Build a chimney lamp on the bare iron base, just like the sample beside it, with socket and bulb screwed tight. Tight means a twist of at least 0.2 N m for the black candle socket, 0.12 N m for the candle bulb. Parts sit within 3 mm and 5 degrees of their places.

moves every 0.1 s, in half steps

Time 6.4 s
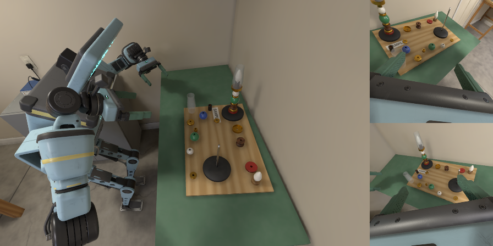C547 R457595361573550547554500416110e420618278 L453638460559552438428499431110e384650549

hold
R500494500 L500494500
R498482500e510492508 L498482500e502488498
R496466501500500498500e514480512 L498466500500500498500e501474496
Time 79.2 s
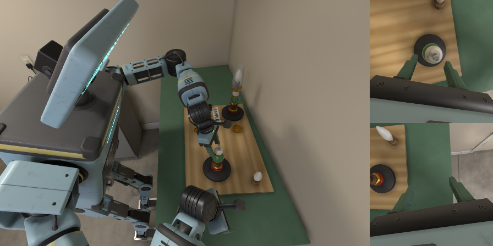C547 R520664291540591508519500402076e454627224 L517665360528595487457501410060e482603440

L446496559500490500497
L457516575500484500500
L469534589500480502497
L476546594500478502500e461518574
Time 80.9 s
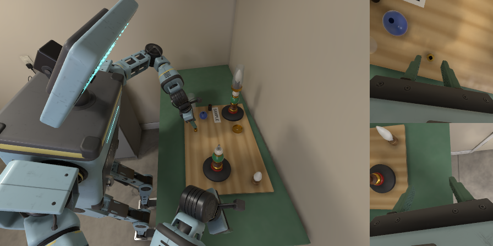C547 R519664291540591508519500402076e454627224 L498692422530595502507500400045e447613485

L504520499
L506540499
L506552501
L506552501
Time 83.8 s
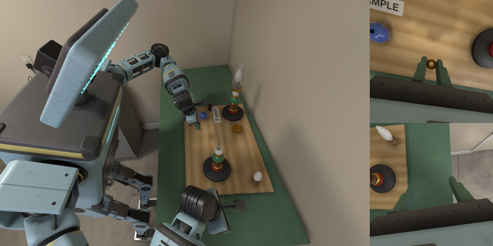C547 R519665291540591508519500402076e454627224 L504682407531595500499500400021e458611477

L523442414500512500500
L523444416500514500500
L525444416500514500500
L525442414500512500500
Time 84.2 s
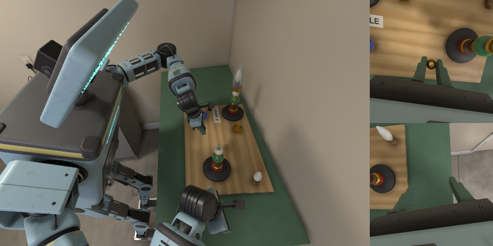C547 R519664291540591508519500402076e454627224 L510670388530595497489500401021e470605464

L523442414498512500500e541468434
L523442414498514500500
L523442416500514500500
L522446421500512500500
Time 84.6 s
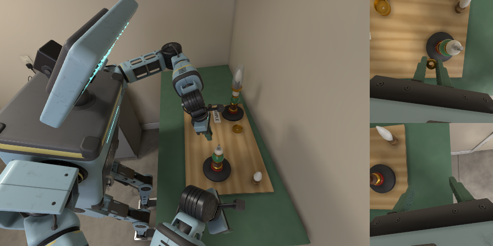C547 R519664291540591508519500402076e454627224 L515657369529595494479500402021e478599449

L521450425500512498500
L516462442500510498500
L511472461500506500500
L507486481
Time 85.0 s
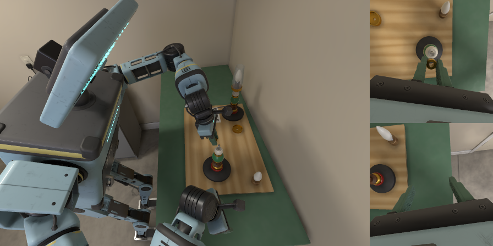C547 R519664291540591508519500402076e454627224 L518649358529595492473500404021e482595438

L501496494
hold
hold
hold
hold
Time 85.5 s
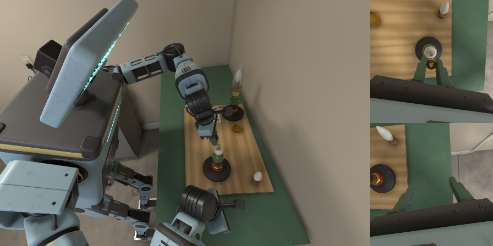C547 R519664291540591508519500402076e454627224 L518649358529595492473500404021e482595437

L510504498
L520508496
L522508496
L518506497
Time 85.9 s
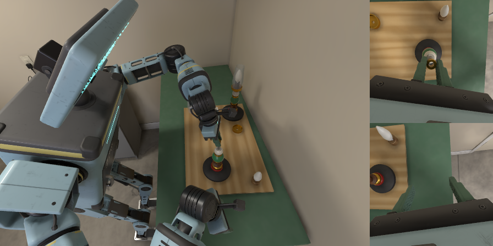C547 R520664291540591508519500402076e454627224 L522651357529595492473500404021e483596435

L510508498
L502512500
L500512500
L500512500
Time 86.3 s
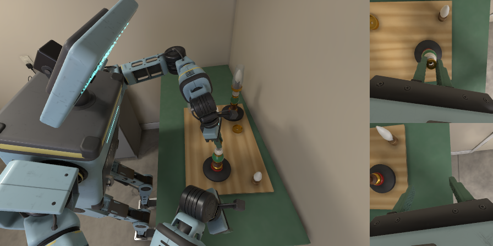C547 R519664291540591508519500402076e454627224 L523653357529595492473500404021e483597435

L500516500
L500518500e500502500
L500518500
L500518500
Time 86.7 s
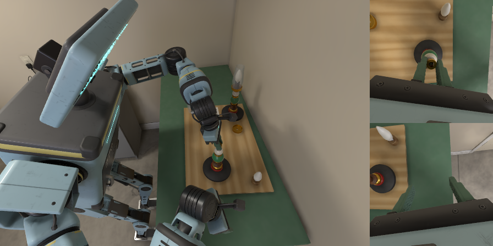C547 R520664291540591508519500402076e454627224 L523656357529595492473500404021e483598435

L500520502
L500516500500500500523
L500510500
hold
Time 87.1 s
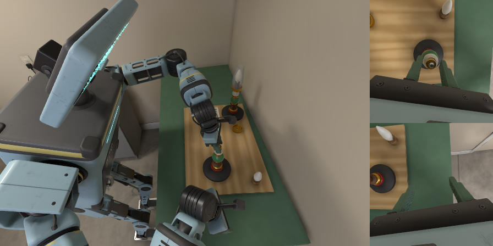C547 R519664291540591508519500402076e454627224 L523660357529595492473500404044e483600435

hold
hold
hold
L500478500
L500454500
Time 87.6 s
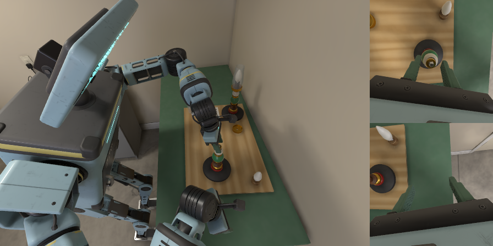C547 R520664291540591508519500402076e454627224 L523657357529595492473500404044e483599435

L503438504
L504440509500500500503
L512460520500500498500
L520490533500498498507
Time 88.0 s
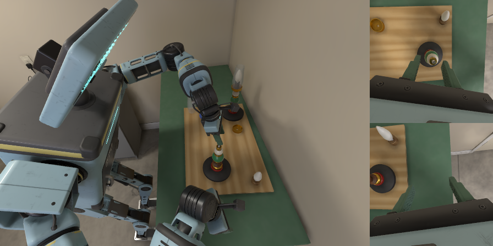C547 R519664291540591508519500402076e454627224 L524647359530595492473500404047e482594437

L531520549500496498500
L539542560500496498505
L541554568500496498500
L543556571499496496505e485526543
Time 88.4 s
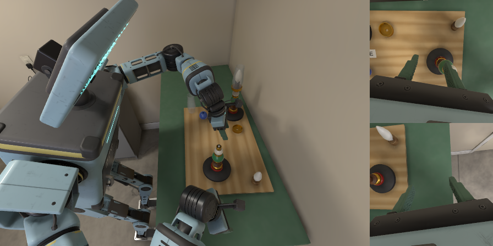C547 R519664291540591508519500402076e454627224 L533656374532595493476500403062e480599445

L543558571499496496500
L543558571499496496504
L541558572500496498500
L541556572500496498505
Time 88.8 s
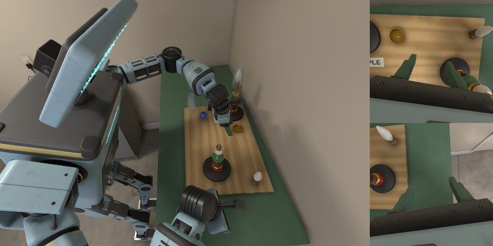C547 R519664291540591508519500402076e454627224 L542669390534594493479500402071e477605453

L543556571499496496500
L543556571499496496505
L543556571499496496500
L543556571499496496504
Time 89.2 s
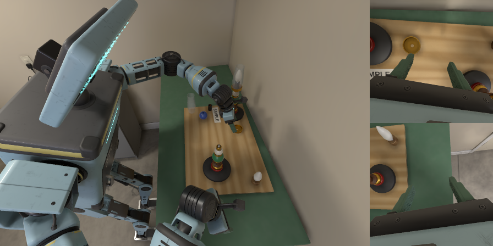C547 R519664291540591508519500402076e454627224 L552681406536593493482500402080e474613457

L541552568499496496500
L538548562499496496500
L529538548
L520526531500498498500
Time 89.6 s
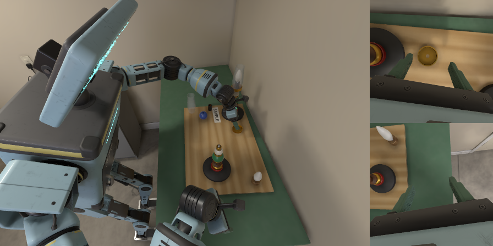C547 R519664291540591508519500402076e454627224 L559691418538592494484500401080e473619457

L511512514
L503504506500498500503
hold
hold
hold
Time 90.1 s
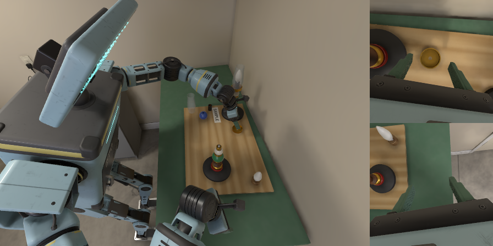C547 R519664291540591508519500402076e454627224 L560692419538592494485500401080e473620457

hold
hold
hold
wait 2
L504520499e506504491
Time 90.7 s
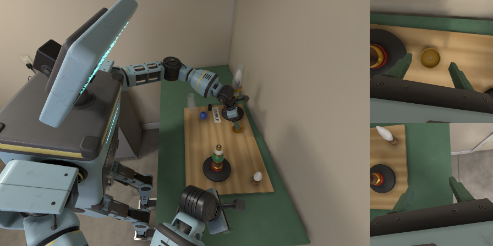C547 R519664291540591508519500402076e454627225 L560692419538592494485500401083e473620457

L508540499
L509552496
L509552496
L504544499
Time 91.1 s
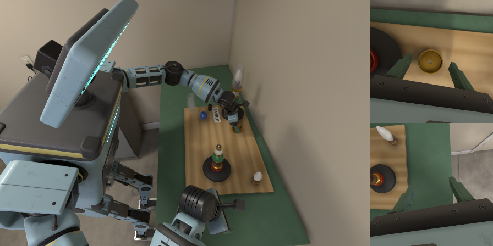C547 R519664291540591508519500402076e454627224 L562702419538592494485500401083e475625452

L502528500
hold
L500504500
hold
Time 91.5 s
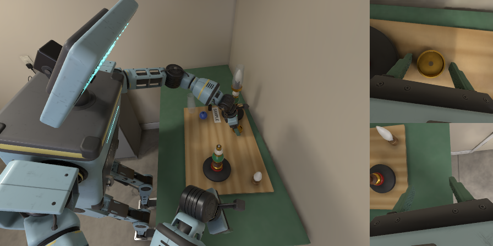C547 R519664291540591508519500402076e454627224 L562706419538592494485500401083e475627450

L498500500502500500472
hold
L500500500500500500500
hold
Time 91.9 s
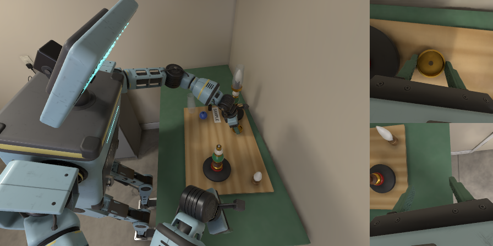C547 R519664291540591508519500402076e454627224 L562706419538592495485500401060e475627450

hold
hold
L500502500500500500494
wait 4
L500478498
L497452492
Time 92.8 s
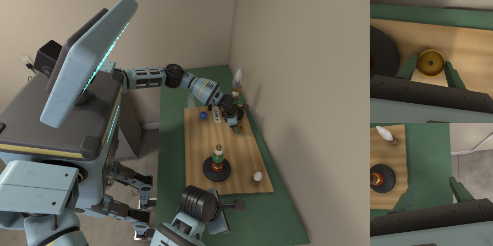C547 R520665291540591508519500402076e454627224 L562704418538592495485500401060e475626451

L489428482500504500500
L474420470
L461422454500506500500
L451432444498508500500
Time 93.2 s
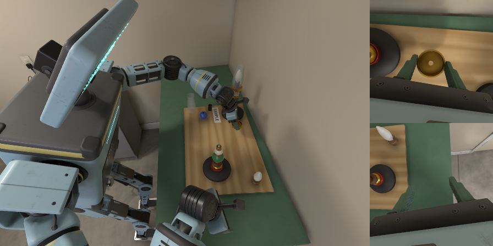C547 R519664291540591508519500402076e454627224 L557688412538592494482501402060e474617457

L448438436498510500500e497462515
L447440434500510500500e501462506
L445442435500508502500e502466500
L445442435500508502500
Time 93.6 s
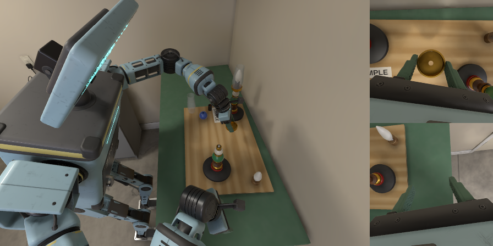C547 R519664291540591508519500402076e454627224 L545675398538592491476500403060e473610459

L445440433500510500500
L445444435500510500500
L447442434498510500500
L445442433498510502500
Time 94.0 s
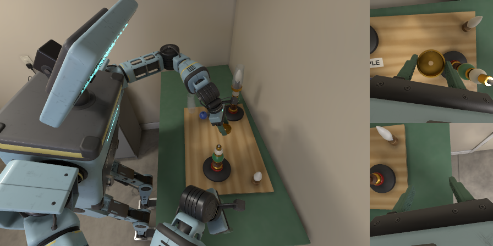C547 R519664291540591508519500402076e454627224 L533662383537592488468500405060e474603457

L445442435500508502500
L445442435500508500500e513462469
L448444438500508500500e512458465
L451450442500508500500
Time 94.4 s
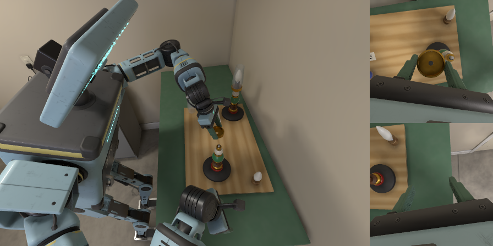C547 R519664291540591508519500402076e454627224 L521649369536592486463500407060e477595450

L461468452500508500500
L471492465500508500500
L484514479500506500500
L492528491498504500500
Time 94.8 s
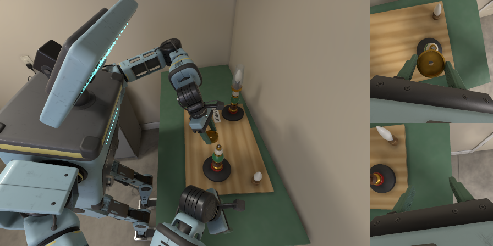C547 R519664291540591508519500402076e454627224 L514647361535592484458501409060e479593445

L497520496
L498506500500502500500
hold
L500500500
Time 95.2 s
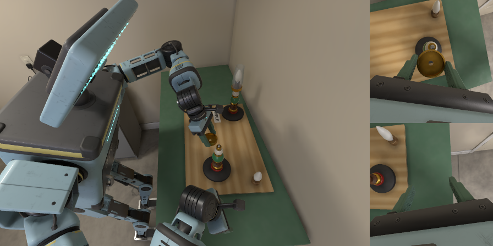C547 R519664291540591508519500402076e454627224 L514649361535592483456500410060e479595446

L504500499
L519504492
L534506486
L540508483
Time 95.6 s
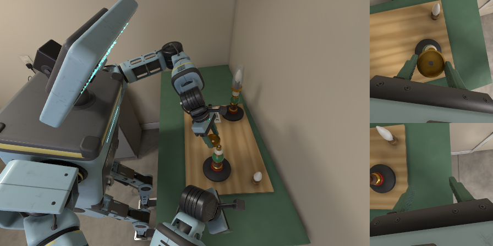C547 R519664291540591508519500402076e454627224 L518650359535592483456500410060e480596443

L536506483
L521508490
L506510497
L500512502
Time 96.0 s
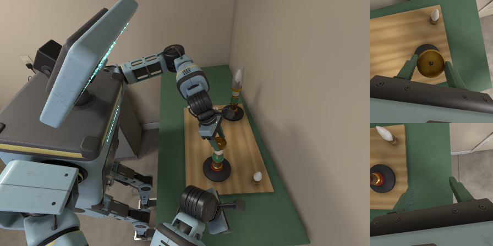C547 R520664291540591508519500402076e454627224 L523652357535592483456500410060e481598440

L500512502
L500512500
L500514498500500500523
hold
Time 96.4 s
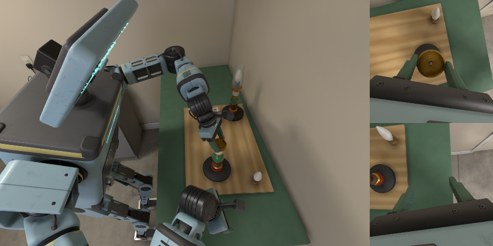C547 R519664291540591508519500402076e454627224 L523655357535592483456500410066e482599440

hold
hold
hold
hold
L487482508
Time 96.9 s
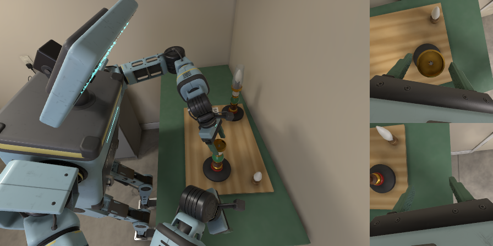C547 R519664291540591508519500402076e454627224 L523655357535592483456500410083e482600440

L472464515500498500500
L464452525500496500500e487466527
L464456535498492502497
L478476547497482505500
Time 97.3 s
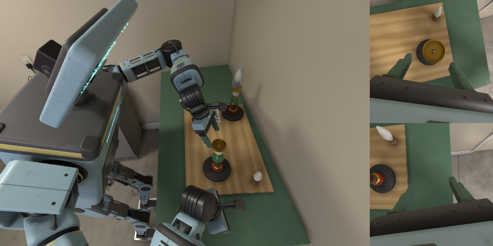C547 R519664291540591508519500402076e454627224 L516646362535592484459499409082e479594446

L494502556497474507495
L504522568497464509500
L511534581496458509497
L512538587494456509500e473518552
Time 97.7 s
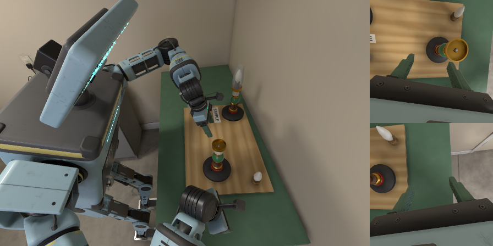C547 R520664291540591508519500402076e454627224 L516650377533594490484495401074e474596456

L510538590494454511496
L512538587496452509500
L512538587496452509497
L510540588494454511500
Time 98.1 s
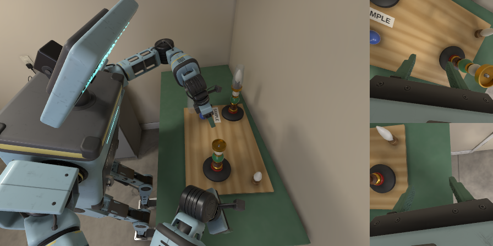C547 R519664291540591508519500402076e454627224 L518658396529596497521491403067e467601467

L510538588494454509497e468514538
L509538586496454509500
L511536585496454509497
L509538586496454511500
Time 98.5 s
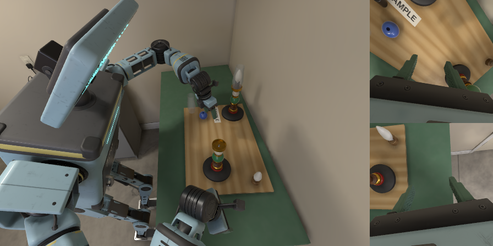C547 R519664291540591508519500402076e454627224 L520666413523597501550489414061e460605475

L509538586494454509497
L509538586494454509500
L510538588496454509497
L509536586496454509500e482508513
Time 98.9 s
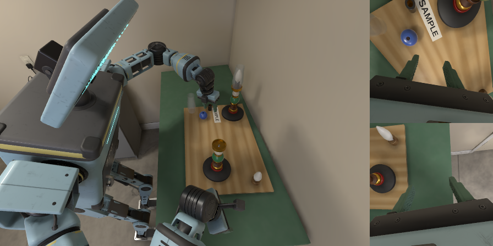C547 R519664291540591508519500402076e454627224 L522675435513599503580491441055e455609480

L509538586494454509497e486506511
L509538586494454509500
L509538582496454509497
L510532575496456509500
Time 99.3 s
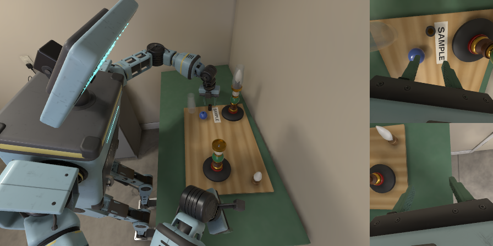C547 R519664291540591508519500402076e454627224 L524683453505600502596496474049e452611482

L508530568496462509500
L507522550497474505500
L504514532498482502500
L503506516
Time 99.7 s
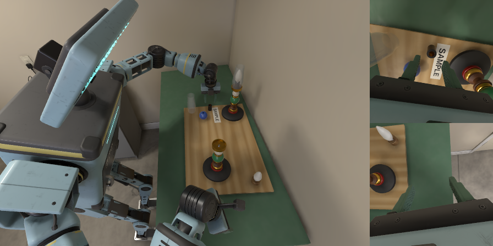C547 R520664291540591508519500402076e454627224 L526688464500600500600500494049e453614481

hold
hold
hold
hold
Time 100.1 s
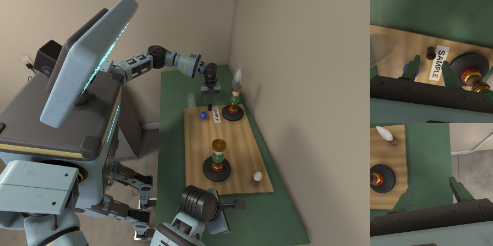C547 R519664291540591508519500402076e454627224 L526689466500600500600500496049e453614481

L498520500
L498542500
L500554500
L500552500
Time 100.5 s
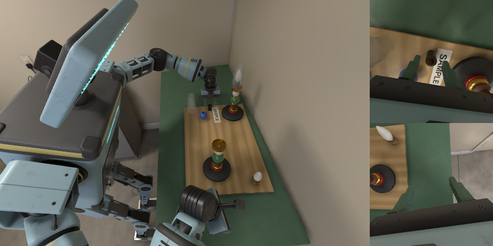C547 R519664291540591508519500402076e454627224 L526698466500600500600500496049e454617480

L498540500
L500526500
L500512500
hold
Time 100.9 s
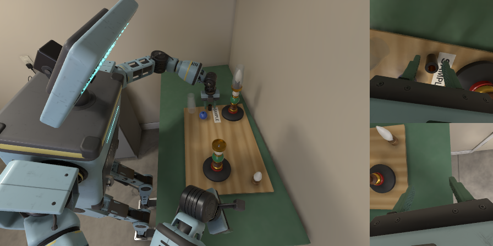C547 R519664291540591508519500402076e454627224 L525703465500600500600500496049e454620479

L500500500
L500500500500498500468
hold
hold
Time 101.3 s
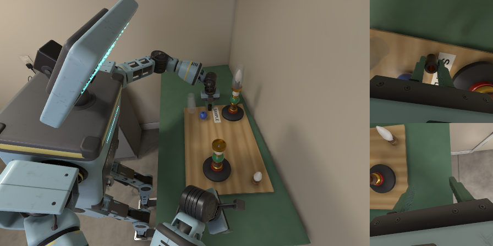C547 R519664291540591508519500402076e454627224 L525703466500600500600500497027e454620479

hold
hold
hold
L502474500500502500500
L502446500
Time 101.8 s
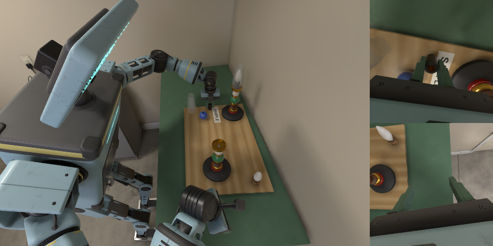C547 R520664291540591508519500402076e454627224 L526699466500600500600500496025e454619479

L499420496
L498404490500502500500e490456514
L498398480e496452509
L498402464500504502500
